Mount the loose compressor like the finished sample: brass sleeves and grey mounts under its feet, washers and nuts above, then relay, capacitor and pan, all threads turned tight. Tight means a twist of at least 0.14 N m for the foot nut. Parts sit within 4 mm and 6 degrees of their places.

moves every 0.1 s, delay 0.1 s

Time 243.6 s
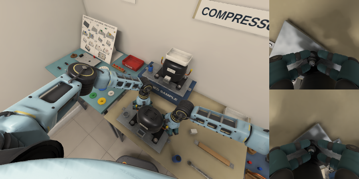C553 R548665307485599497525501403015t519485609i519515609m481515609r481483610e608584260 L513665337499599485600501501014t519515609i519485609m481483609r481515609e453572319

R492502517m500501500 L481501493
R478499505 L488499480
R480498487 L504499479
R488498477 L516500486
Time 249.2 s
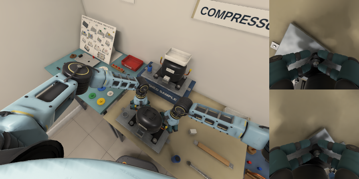C553 R546666311485599496526500403015t519485609i519515609m481519610r481485609e604584262 L508666337500599485600501501014t519515609i519485609m481485609r481517609e447571319

R521500494m500498500 L510500519
R518500511 L494500519
R509502521 L481500512
R491502517m500501500 L481501494e480492505
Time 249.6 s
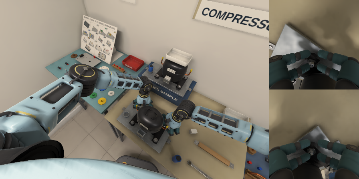C553 R550666308485599497525501403015t519485609i519515609m481515609r481484609e608584260 L513666339500599485600500501014t519515609i519485609m481484609r481515609e454573319

R478499505 L488499480
R481498487e496501504 L504499479
R488499477m500497499 L517500485
R506500482m500495499 L516500504
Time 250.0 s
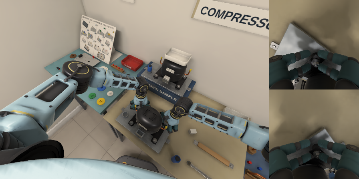C553 R545666310485599496526500403015t519485609i519515609m481519610r481485609e604584262 L508666336500599485600501501014t519515609i519485609m481485609r481516609e447570319

R520500494m500498500 L510500519
R518500511 L494499519
R509501521 L482501511
R492502517 L481501494
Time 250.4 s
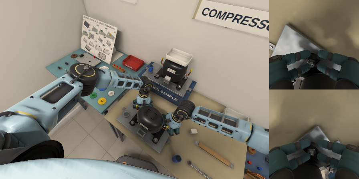C553 R549666308485599497525501403015t519485609i519515609m481515609r481483609e609583261 L513666338500599485600500501014t519515609i519485609m481484609r481515609e454572319

R478499505 L488499480
R480498487 L505498479
R488499476 L516500486
R506501482m500496499 L517500505
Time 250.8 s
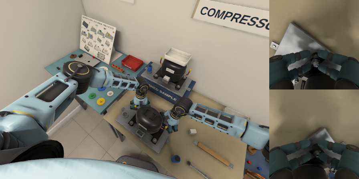C553 R545666310484599496526500403015t519485609i519515609m481518610r481485609e604584263 L508666336500599485600501501014t519515609i519485609m481485609r481516609e447571320

R521500494 L510500519
R518500511 L495500519
R510501521m500501500 L482501510
R491502517m500501500 L481501493
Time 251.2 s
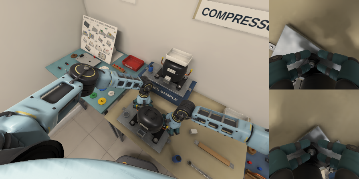C553 R550666308485599497525500403015t519485609i519515609m481515609r481484609e609583260 L513666339500599485600500501014t519515609i519485609m481484609r481515609e454572319

R478499506 L488499480
R480498487 L504499479
R488499476m500496500 L516500485
R507501481 L517500505
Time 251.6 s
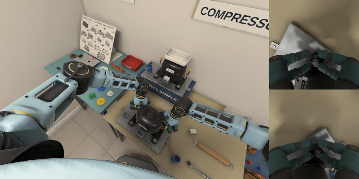C553 R545666310485599496526500403015t519485609i519515609m481518609r481485609e604584263 L508666336500599485600501501014t519515609i519485609m481485609r481516609e447571319

R521500494m500498500 L511500519
R518500511 L495500519
R510501522 L482501511
R492502518 L481501494
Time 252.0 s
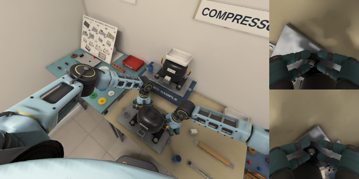C553 R550666308485599497525501403015t519485609i519515609m481515609r481483609e609583260 L513666339500599485600500501014t519515609i519485609m481484609r481515609e454573319

R478499505 L488499480
R480498487 L504498478
R487499476 L516499485
R506501481e510495491 L516500505
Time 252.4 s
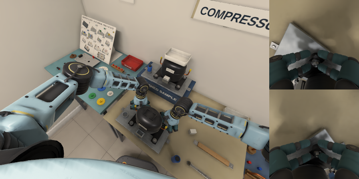C553 R547667311485599496526500403015t519485609i519515609m481518610r481485609e604584262 L508666336500599485600501501014t519515609i519485609m481485609r481517610e447571319

R520500493 L510500519
R517500505 L495500519
R508501510 L482501511
R500502508 L481501494
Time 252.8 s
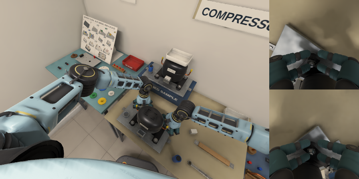C553 R549666308485599497525501403015t519485609i519515609m481515609r481483609e609583261 L513666339500599485600500501014t519515609i519485609m481484609r481515609e454573319

L488499480
L504499479
L517500485
L518501503
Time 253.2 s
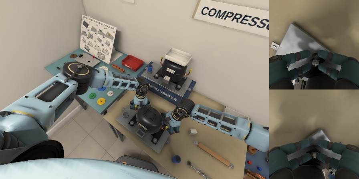C553 R548667309485599496525500403015t519485609i519515609m481515609r481485609e606583261 L508666337500599485600500501014t519515609i519485609m481485609r481518610e447571319

L511500518
L494500519
L481500513
L480501495m500502500e481493505
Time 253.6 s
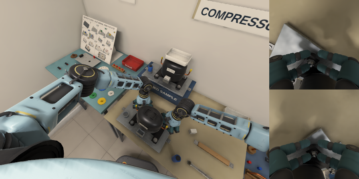C553 R549666310485599496525500403015t519485609i519515609m481515609r481485609e607583262 L512666339499599485600501501014t519515609i519485609m481484609r481515609e453573319

L488499480
L505499478
L517500485
L518500504
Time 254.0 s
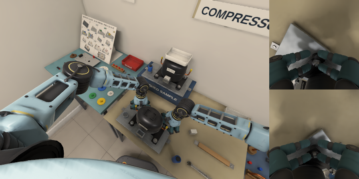C553 R548666309485599496525500403015t519485609i519515609m481515609r481485609e607583261 L509666335500599485600500501014t519515609i519485609m481485609r481517609e448570319

L512500518
L499500516
L492501508
L491502500
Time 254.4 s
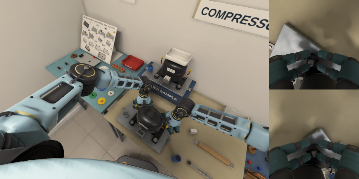C553 R549666310485599496525500403015t519485609i519515609m481515609r481485609e607583262 L513665338499599485600501501014t519515609i519485609m481482609r481515609e454572319

Lm500502500
Lm500501500
Lm500499500
Lm500499500
